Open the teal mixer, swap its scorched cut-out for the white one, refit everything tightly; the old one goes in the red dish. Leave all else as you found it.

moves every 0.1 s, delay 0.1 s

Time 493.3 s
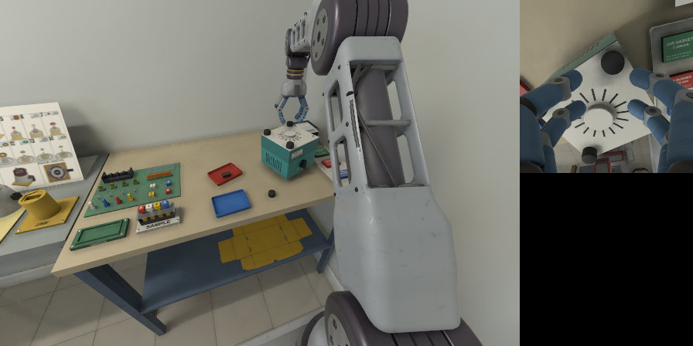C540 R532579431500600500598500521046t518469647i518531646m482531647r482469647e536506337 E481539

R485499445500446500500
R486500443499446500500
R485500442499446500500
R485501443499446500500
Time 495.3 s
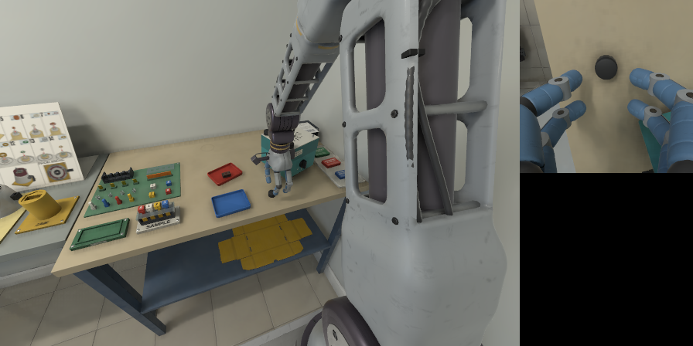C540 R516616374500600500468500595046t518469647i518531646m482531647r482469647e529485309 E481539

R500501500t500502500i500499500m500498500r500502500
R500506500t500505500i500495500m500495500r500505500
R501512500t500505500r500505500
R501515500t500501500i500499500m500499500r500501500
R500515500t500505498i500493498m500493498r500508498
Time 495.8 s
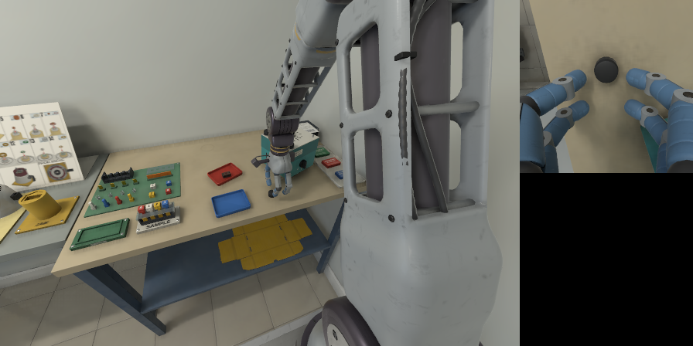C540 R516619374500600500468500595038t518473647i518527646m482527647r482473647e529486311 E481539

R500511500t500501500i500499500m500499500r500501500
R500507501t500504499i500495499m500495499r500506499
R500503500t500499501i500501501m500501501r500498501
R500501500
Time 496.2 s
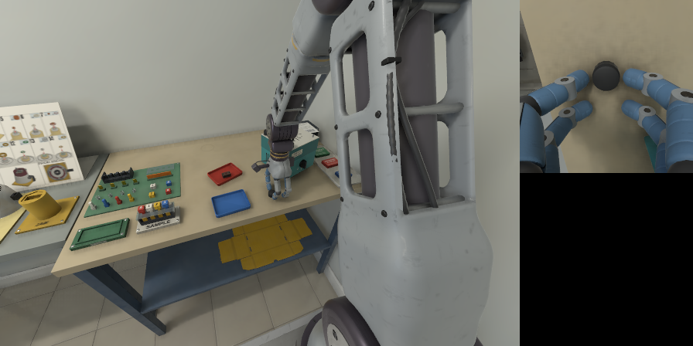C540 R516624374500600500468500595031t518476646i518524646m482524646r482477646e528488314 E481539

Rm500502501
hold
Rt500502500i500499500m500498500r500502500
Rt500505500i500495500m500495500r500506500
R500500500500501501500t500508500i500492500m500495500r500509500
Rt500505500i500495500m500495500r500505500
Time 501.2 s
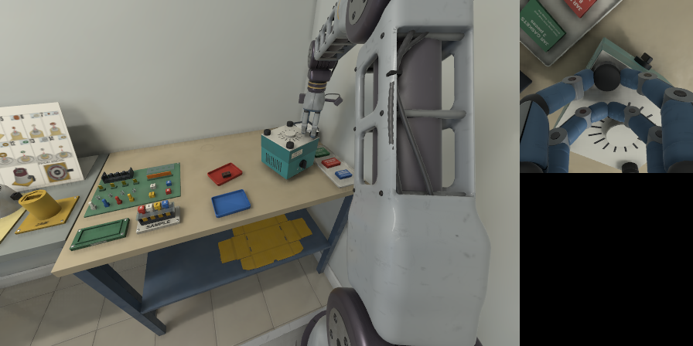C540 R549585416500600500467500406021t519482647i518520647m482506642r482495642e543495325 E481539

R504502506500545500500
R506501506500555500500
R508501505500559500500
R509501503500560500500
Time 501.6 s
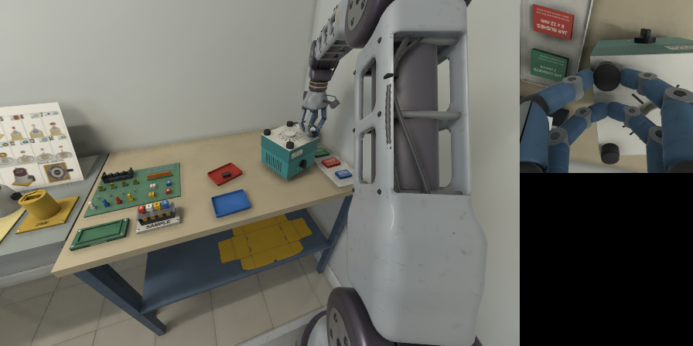C540 R551585418500600500414500448021t519482647i518520647m482506642r482495642e544496327 E481539

R510501501500560500500
R510501499500560500500
R509501497500560500500
R508501495500560500500
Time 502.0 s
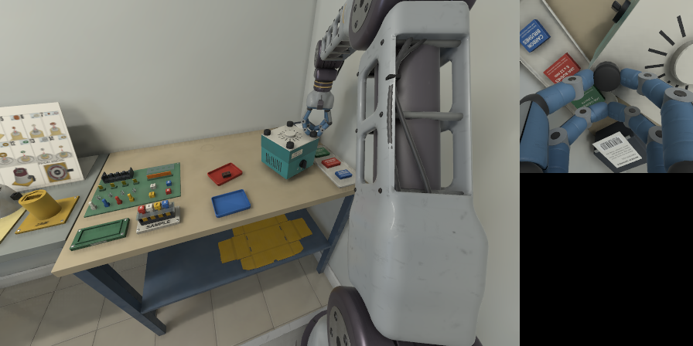C540 R555585419500600500406500533021t519482647i518520647m482506642r482495642e546497328 E481539

R507501494500560500500
R505501492500560500500
R503501491500560500500
R501501491500560500500
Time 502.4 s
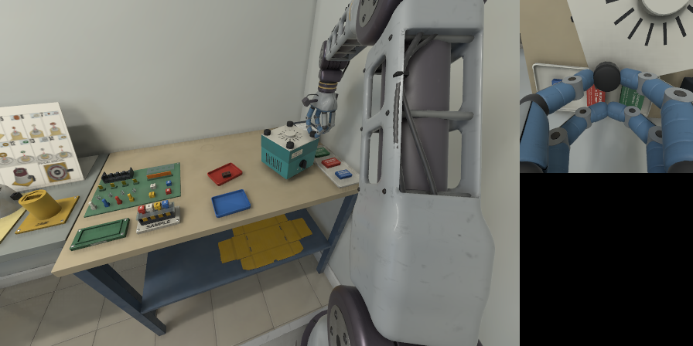C540 R558585416500600500467500594021t519482647i518520647m482506642r482495642e547495326 E481539

R499501491500560500500
R497501491500559500500
R495501492500559499500
R493501493499560500500
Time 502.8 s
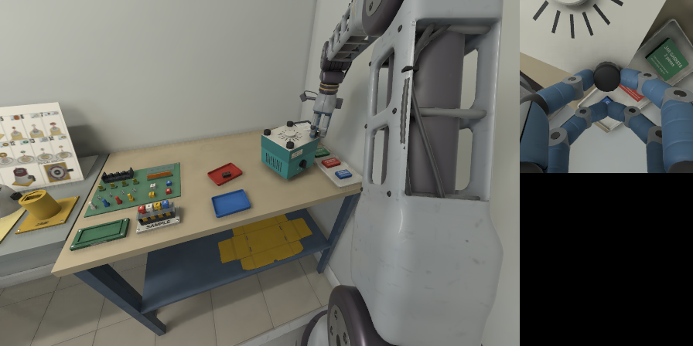C540 R557586412500600500552500586021t519482647i518520647m482506642r482495642e547493322 E481539

R492501495500560500500
R491501496500560500500
R491500498500560500500
R490500501499559500500
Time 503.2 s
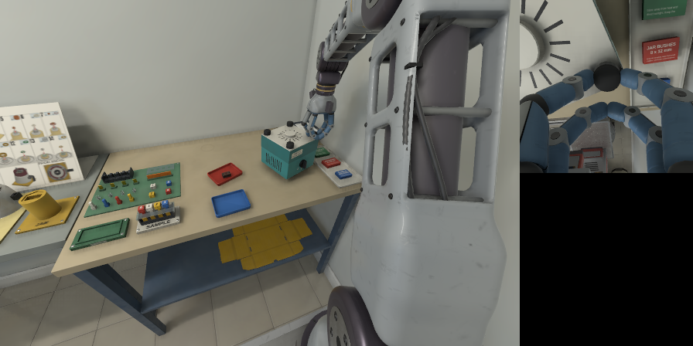C540 R553586410500600501599500514021t519482647i518520647m482506642r482495642e545491320 E481539

R491499503499559500500
R491499504500560500500
R493498506500560500500
R494498508500558500500
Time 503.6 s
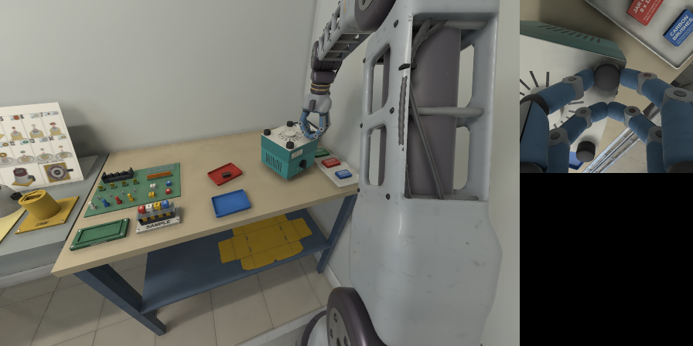C540 R550585411500600500574500432021t519482647i518520647m482506642r482495642e544491321 E481539

R496499507500550500500
R498499506500538500500
R499498503500521500500
R500499501500508500500
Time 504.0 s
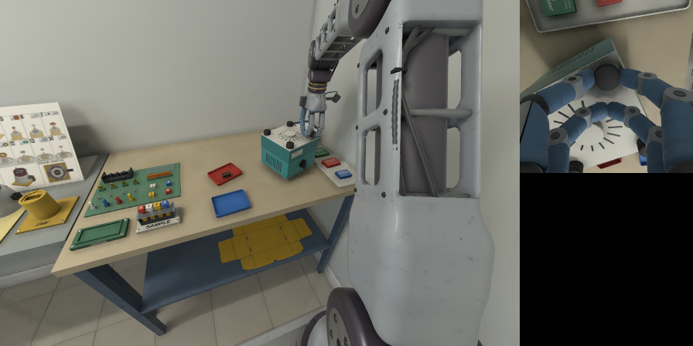C540 R548585414500600500517500401021t519483646i518520647m482506642r482495642e543493323 E481539

R500499500
hold
Rt500514495i500479492m500491496r500509496
R500499500500499500500t500505499i500493498m500497499r500503499
R500499499500496500500t500499500i500501500m500501500r500499500
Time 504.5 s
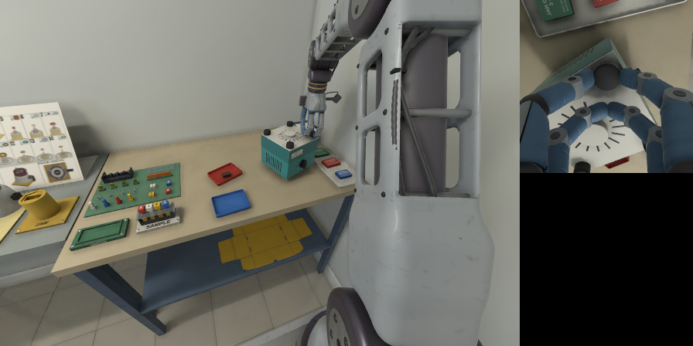C540 R548585414500600500514500401022t519482647i518520647m482507642r482495642e543493323 E481539

R501499497501484500500
R502499495501470500500
R503500493500456500500t500500499i500501500m500501500r500499500
R505501493500446500500t500498500i500503500m500503500r500497500
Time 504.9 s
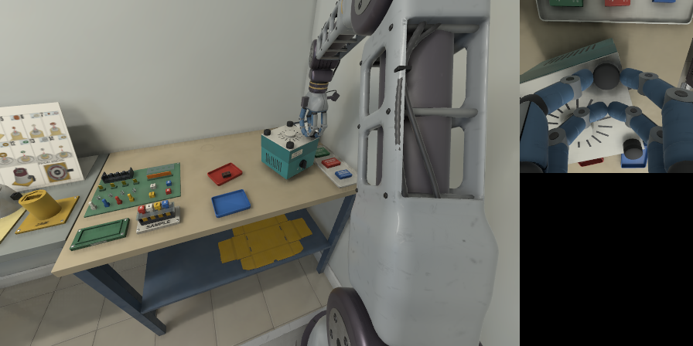C540 R549585413500600500544500410025t519480647i518522647m482508643r482494643e543492322 E481539

R507501493500442500500t500494500i500505500m500509502r500490502
R508500495500441500500t500494500i500504500m500512503r500487503
R509500497500440500500t500497500i500501500m500511503r500488503
R510500499500440500500t500501500i500499500m500507502r500491502
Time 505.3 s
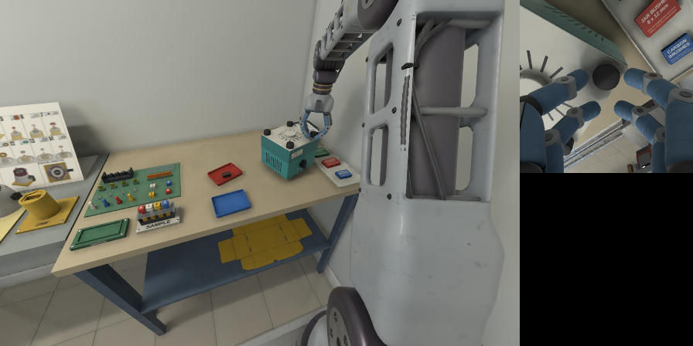C540 R552585410500600500597500475035t519474647i518526647m482518645r482483645e544491320 E481539

R509501502500441500500i500498499m500504501
R508501504500441500500
R508500505500441500500
R507500506501440500500m500501500
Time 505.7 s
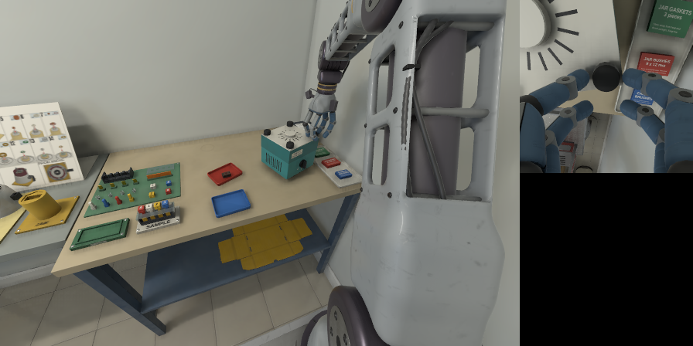C540 R556585411500600500581500559032t519476647i518524646m482523646r482477646e546492321 E481539

R505501508501440500500r500499500
R503500509500441500500
R501500509500441500500
R499500509500441500500
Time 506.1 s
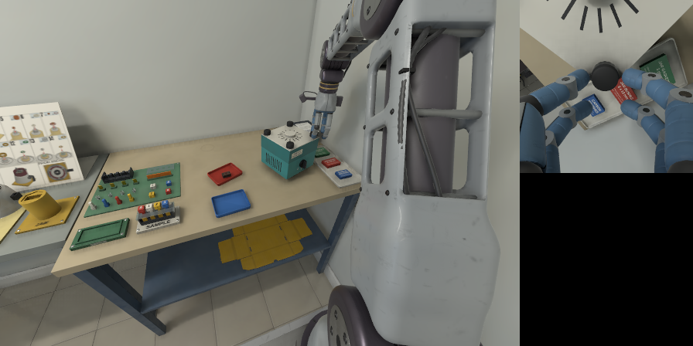C540 R558585414500600500506500600031t519476647i518524646m482523646r482476646e547494323 E481539

R496500509500440500500
R495501508500440500500
R494500506500441500500
R493500505500441500500
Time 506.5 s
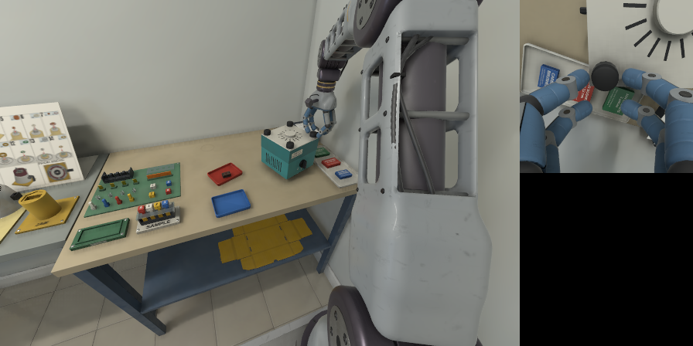C540 R556585418500600500426500568031t519476647i518524646m482523646r482476646e547496326 E481539

R491500503500441500500
R491501502501441500500
R491501499501441500500
R491500497500440500500
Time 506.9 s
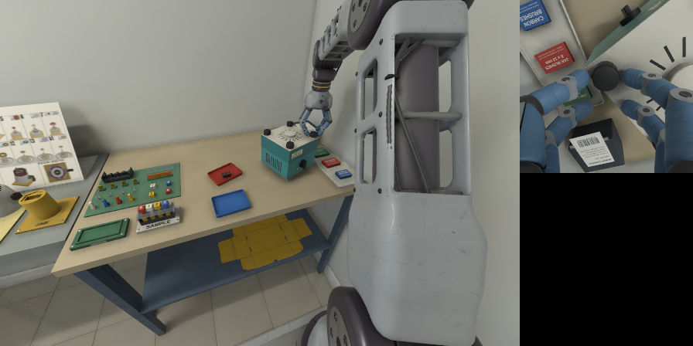C540 R553585419500600500401500487031t519476647i518524646m482523646r482476646e545497327 E481539

R492500495500440500500
R493500494500442500500
R495500494500451500500
R497500495500462500500
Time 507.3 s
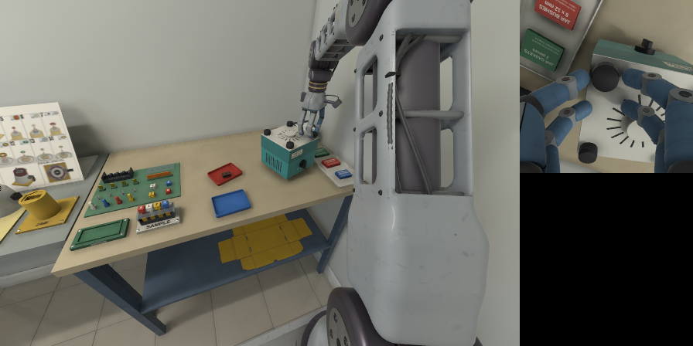C540 R549585417500600500445500416031t519476647i518524646m482523646r482476646e544495326 E481539

R499500497500479500500
R499500499500493500500
hold
R500500500
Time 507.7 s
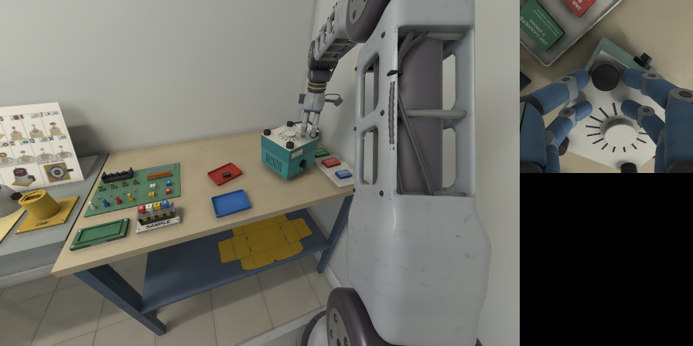C540 R549585416500600500469500405031t519476647i518524646m482523646r482476646e543495325 E481539

Rt500502500i500499500m500499500r500501500
R501500500500501500500t500506500i500496500m500496500r500504500
R500500501500502500500
R500500501500502500500t500503500i500496500m500496500r500504500
R500500500500505500500t500500499i500501500m500496500r500504500
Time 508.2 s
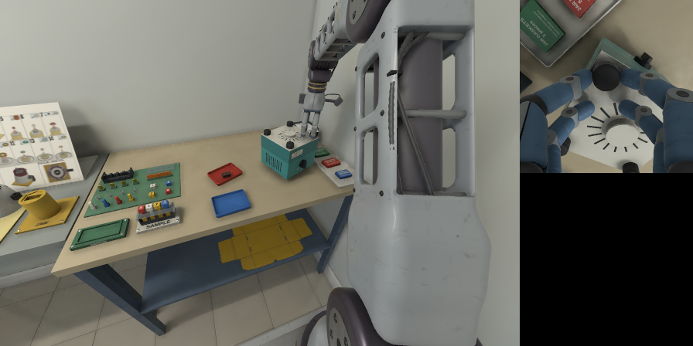C540 R549585416500600500468500405025t519480647i518521647m482520646r482479646e543495325 E481539

R501500502500516500500m500496500r500504500
R503500504500530500500m500496500r500504500
R505501505500544500500t500506499i500494499m500496499r500504499
R506500506500554500500t500512497i500484495m500488495r500512495
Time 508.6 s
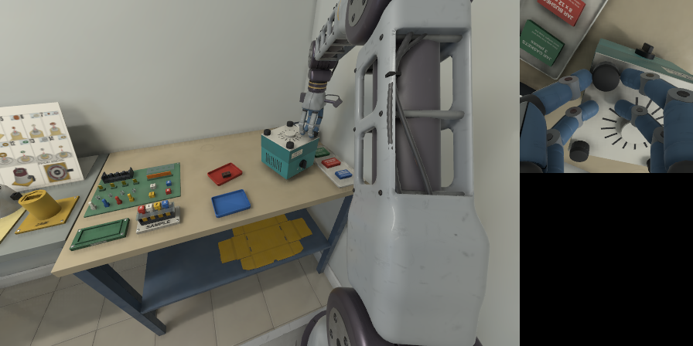C540 R550585417500600500440500420027t519479646i518522646m482516646r482484646e544495326 E481539

R508500505500558500500t500518493i500476490m500480490r500520490
R509500503500559500500t500518493i500476490m500482491r500518491
R509500501500559500500t500519492i500474489m500487494r500513494
R509500499500559500500t500518493m500488495r500512495
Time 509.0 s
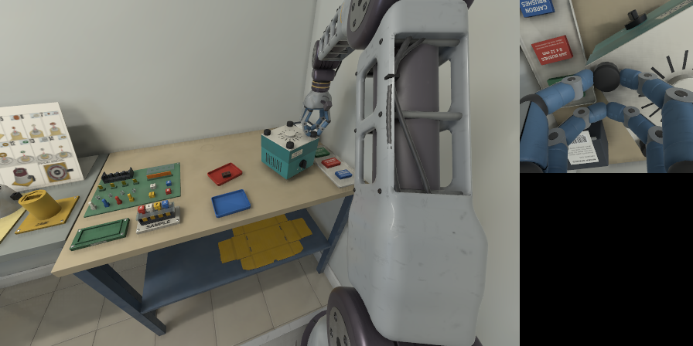C540 R553586419500600500400500493022t519482646i518520646m482505642r482494642e545497327 E481539

R508500497500559500500
R508500496500559500500
R507500494500559500500
R505500493500560500500t500513495i500482494m500495498r500505498
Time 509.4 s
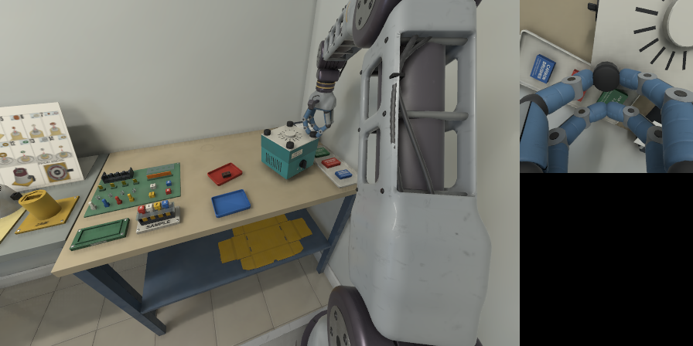C540 R556586417500600500431500572021t519482646i518519646m482505642r482494642e547496327 E481539

R503500492500560500500t500515495i500480493m500493497r500508497
R501500491500559500500t500517493i500477491m500490495r500510495
R499500491500559500500t500519492i500475490m500488494r500513494
R498500491500559500500t500514495i500482494m500495498r500506498
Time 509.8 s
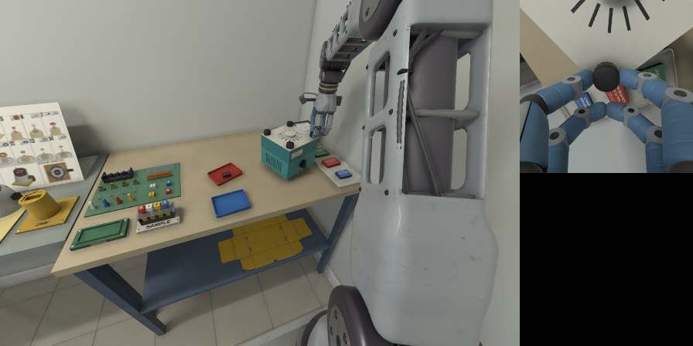C540 R558586414500600500512500599022t518481647i518519646m482506643r482494643e547494324 E481539

R496500492500559500500t500515494i500480492m500492496r500508496
R494500493500559500500t500517493i500477491m500490495r500510495
R493500495500559500500t500519492i500475489m500488493r500512493
R492500496500560500500
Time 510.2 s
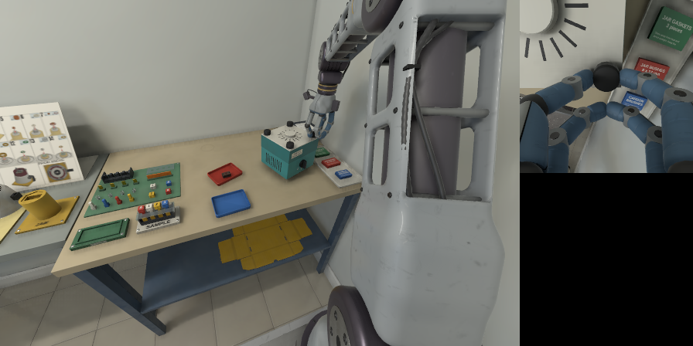C540 R555586410500600500589500545021t518482647i518519646m482505642r482494643e546491321 E481539

R492500498500560501500t500516494i500479492m500491496r500509496
R491500500500559501500t500511496i500486495m500498499r500502499
R491500502500559500500t500513495i500484494m500496498r500504498
R492500504499559500500t500515494i500481493m500493497r500507497
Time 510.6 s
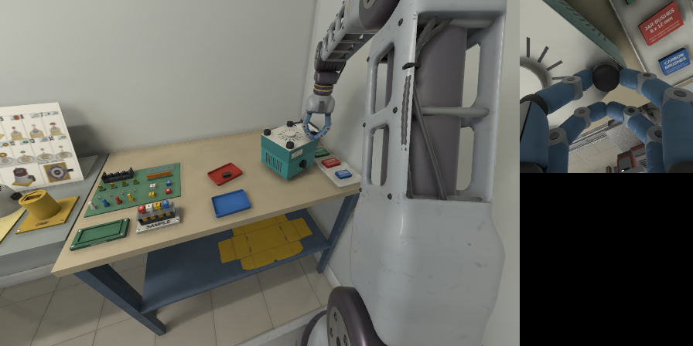C540 R552586410500600500595500470022t518481647i518519646m482506643r482494643e545491320 E481539

R493500506499560500500t500517493i500479491m500491495r500509495
R495501507500558500500t500518492i500476490m500488494r500511494
R497500506500549500500t500513495i499484494m500496498r500504498
R498500505500538500500t500511496i499486495m500498499r500502499
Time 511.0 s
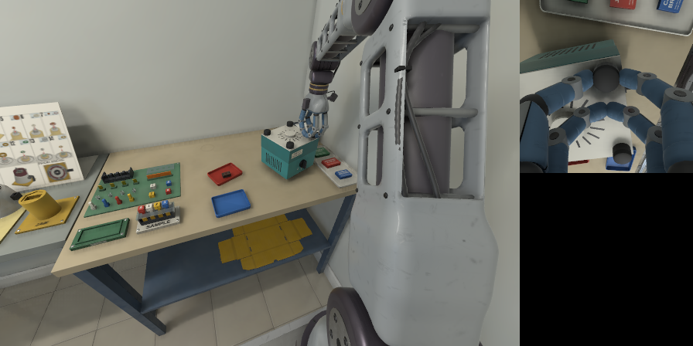C540 R549586413500600500540500408021t518482647i518519646m482506642r482494642e544492322 E481539

R499500503500522500500t500513495i499484494m500496498r500504498
R500500501500508500500t501515494i499481493m500493497r500507497
Rt501510496i499489496m500500501r500500501
Rt500511496i499486495m500498499r500502499
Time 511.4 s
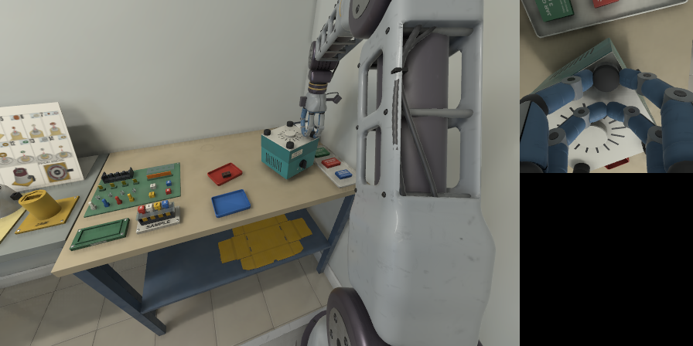C540 R549586414500600500514500401022t518481647i518519646m482506642r482494642e543493323 E481539

Rt500509497i499488497m500497499r500503499
R500500499500499500500t500503499i500496499m500498499r500502499
R500500499500496500500t501500500i500500499m500500499r500500499
R501500497500484500500t500500499i500501500m500501500r500499500
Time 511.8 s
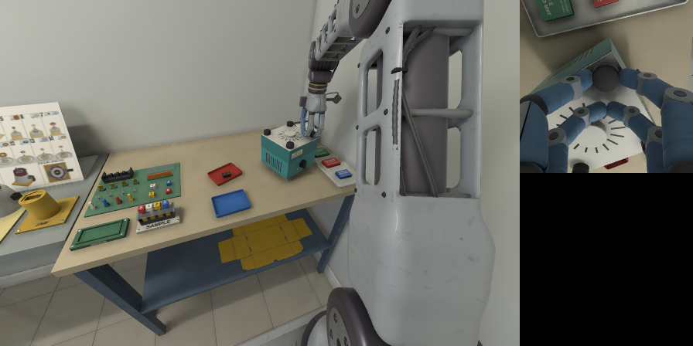C540 R549586414500600500515500401024t518480647i518520647m482507643r482493643e543493323 E481539

R501500496500470500500t500500499
R503500494500456500500t499500500i500501500m500501500r500499500
R505501493500446500500t500498500i500503500m500503500r500497500
R507500494500442500500t500495500i500505499m500509501r500491501
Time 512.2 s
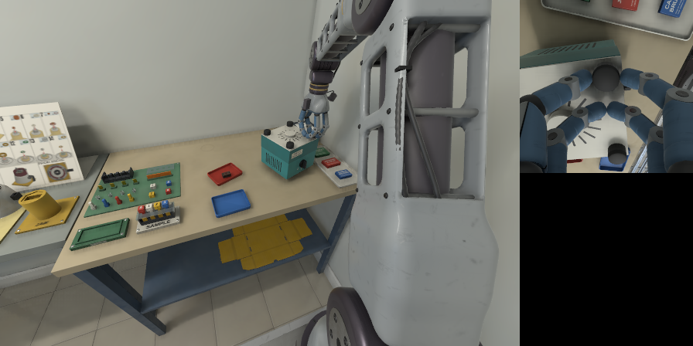C540 R550586412500600500562500421027t518479647i518522647m482508643r482492643e544492322 E481539

R508500495500441500500t500495500i500504500m500513503r500488503
R509500497500441500500t500498500i500501500m500512503r500489503
R509500499500441500500t500501500r500492502
R509500501500441500500m500504501
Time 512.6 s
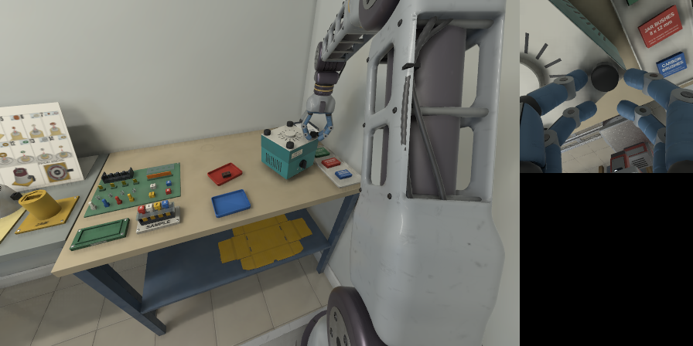C540 R553586410500600500600500497035t518474647i518525646m482520646r482480646e545491320 E481539

R508500503500440500500i500499500m500503501r500497501
R508500505500440500500
R507500507500441500500
R505500508500441500500
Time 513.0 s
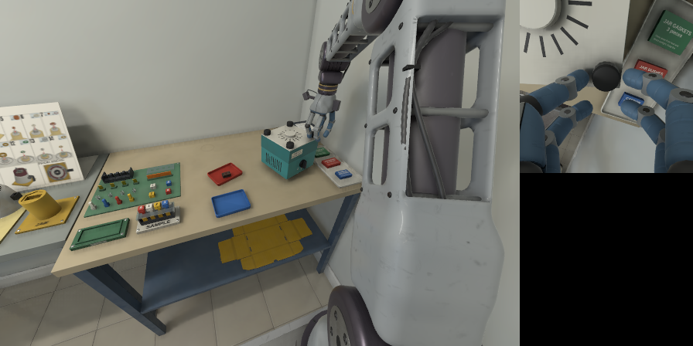C540 R557586411500600500566500575032t518476647i518524646m482524647r482476647e546492321 E481539

R502500509500441500500
R501500509500441500500
R499500509500440500500
R497500509500440500500
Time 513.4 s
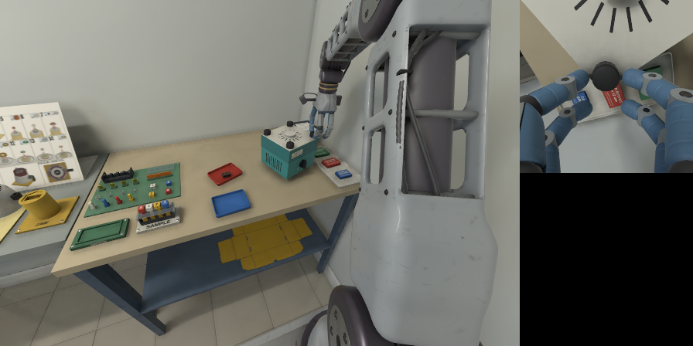C540 R558586415500600500484500599032t518476647i518524646m482524647r482476647e547494324 E481539

R495500508500441500500
R494500507500441500500
R492500505500441500500
R491500503500441500500
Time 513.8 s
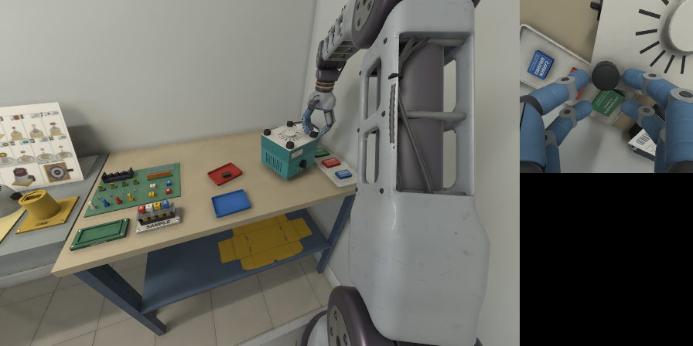C540 R555586418500600500414500550032t518476647i518524646m482524647r482476647e547496327 E481539

R491500501500440500500
R491500499500440500500
R491500497500441500500
R492500496500441500500
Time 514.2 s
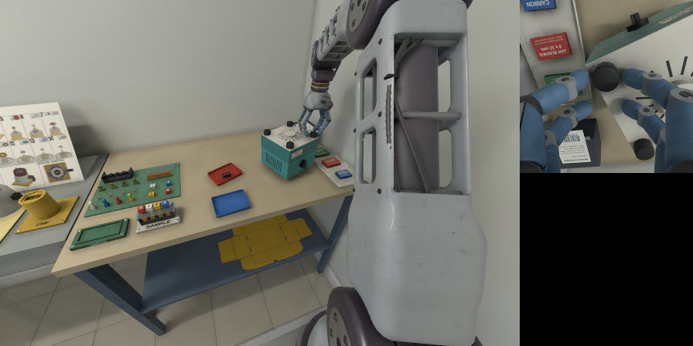C540 R551586419500600500406500465032t518476647i518524646m482524647r482476647e545497327 E481539

R494500494500442500500
R496500494500451500500
R497500495500462500500
R498501497500478500500
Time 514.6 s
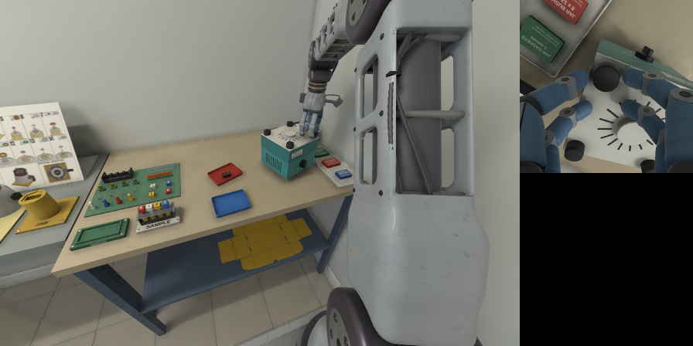C540 R549586416500600500458500409032t518476647i518524646m482524647r482476647e544495326 E481539

hold
hold
hold
R500500500500501500500t500504500i500497500m500496500r500504500
R500500500500502500500t500505500i500494500m500495500r500505500
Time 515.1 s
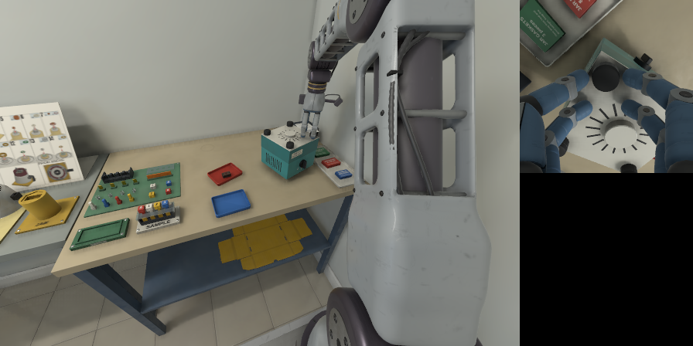C540 R549586416500600500469500405032t518476647i518524646m482524647r482476647e543495325 E481539

R500500501500503500500t500505500i500496500m500495500r500505500
R500500501500505500500t500501500i500496500m500495500r500505500
R501500502500516500500i500501500m500495500r500505500
R503500504500530500500t500507498i500491497m500492497r500508497
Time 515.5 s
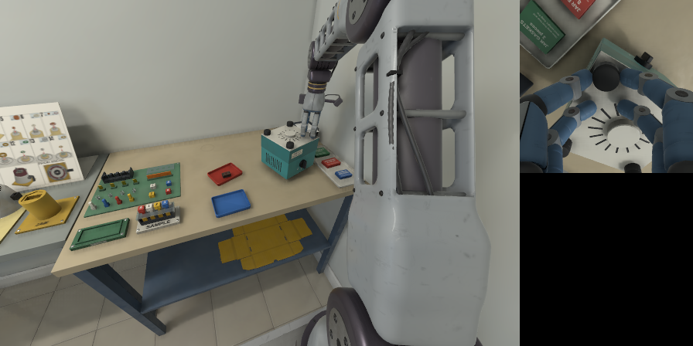C540 R549586416500600500465500406025t518480647i518521647m482519647r482482647e543495325 E481539

R505500506500544500500t500514495i500482493m500484493r500516493
R506500506500554500500t500519492i500475489m500479489r500521489
R508500505500558500500m500485493r500515493
R509500503500559500500t500518493i500474490m500488495r500512495
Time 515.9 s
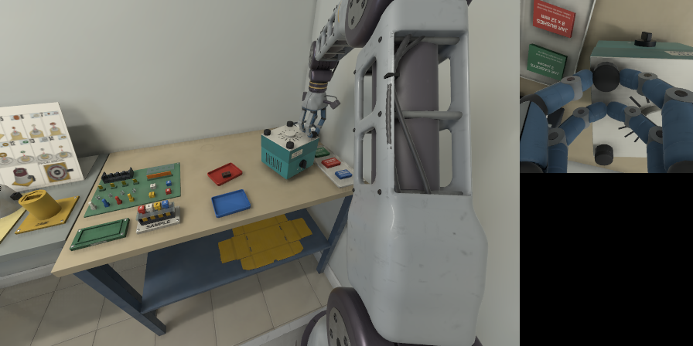C540 R551586418500600500418500443022t518481646i518519646m482506642r482494642e544496327 E481539

R509500501500559500500
R509500499500559500500
R508500497500559500500
R508500496500559500500
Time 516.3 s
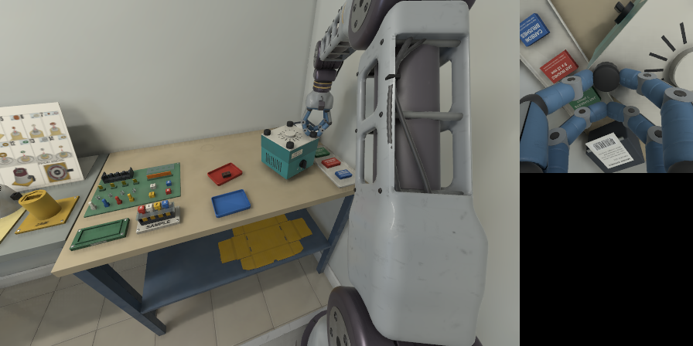C540 R554586419500600500403500526021t518482646i518519646m482506642r482495642e546497327 E481539

R507500494500559500500
R505500493500559500500
R503500492500559500500
R502500491500560500500
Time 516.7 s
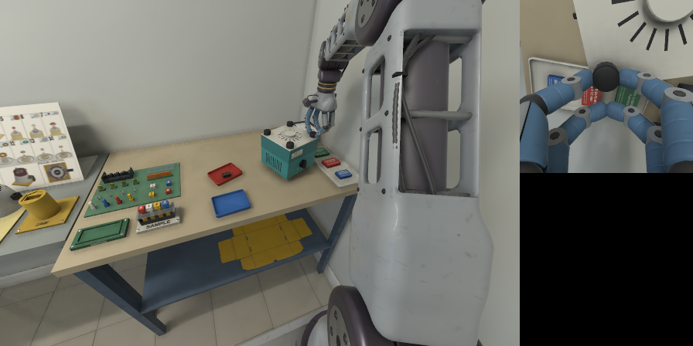C540 R557586416500600500458500591021t518481647i518519646m482506642r482495642e547495326 E481539

R500500491500560500500
R498500491500559500500
R496500492500559500500
R494500493499559500500
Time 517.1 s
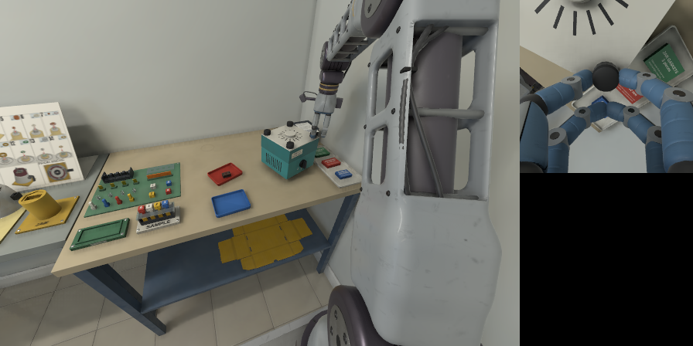C540 R557586412500600500544500590021t518481647i518519646m482506642r482495642e547493322 E481539

R493500495499559500500
R492500496500559500500
R491500498500560500500
R491500500500560500500
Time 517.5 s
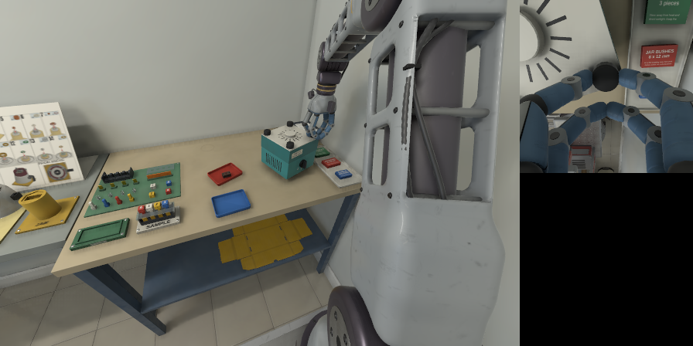C540 R554586410500600500599500513021t518481647i518519646m482506642r482495642e545491320 E481539

R491500502500559500500
R492500504500559500500
R493500506500559500500
R494500507500558500500
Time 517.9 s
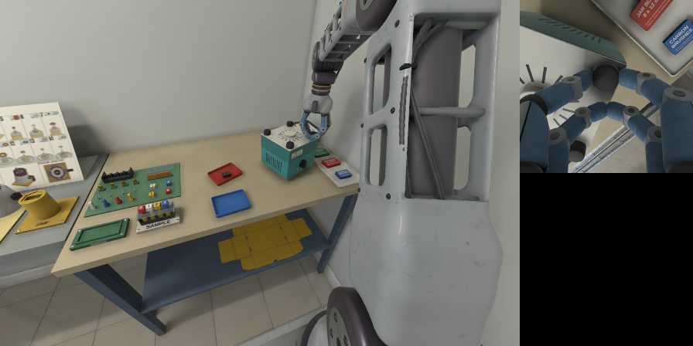C540 R550586411500600500580500441021t518481647i518519646m482506642r482495642e544492321 E481539

R496500507500550500500
R498500505500538500500
R499500503500521500500
R500500501500508500500
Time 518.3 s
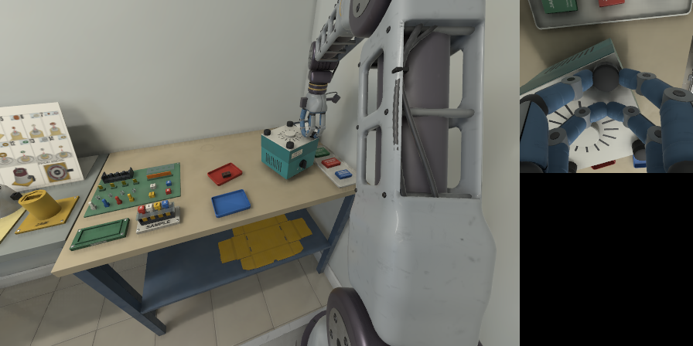C540 R549586413500600500521500402021t518481647i518519646m482506642r482495642e543493323 E481539

hold
hold
R500500500500499500500t500514495i499481493m500491496r500509496
R500500499500495500500t500505499i500493498m500497499r500503499
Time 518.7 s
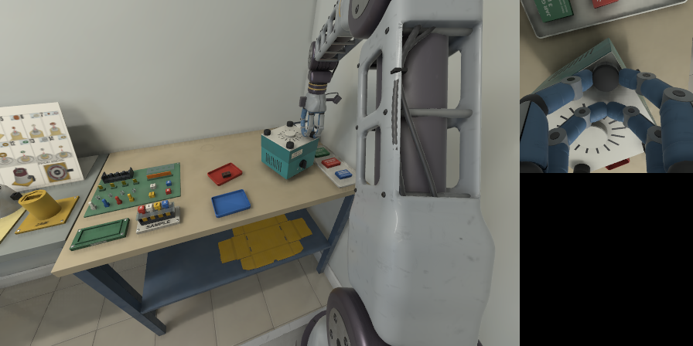C540 R549586414500600500514500401021t518481647i518519646m482506642r482495642e543493323 E481539

R501500497500484500500t500499500i500500501m500501500r500499500
R501500496500470500500i500501500
R503501494500456500500t500500499
R505501493500446500500t500500499i500500499m500501499r500499499
